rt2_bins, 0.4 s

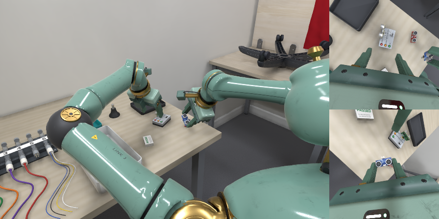R 628 204 79, 45 36 -81, 80 24 55, 44. L 680 338 82, 37 -21 -91, -52 -85 -1, 68. Camera -53 278 514, 87 1 -50, -1 -100 -4

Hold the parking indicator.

0 132 126 133 106 93 169 186 126 127 127 128 128 128 98
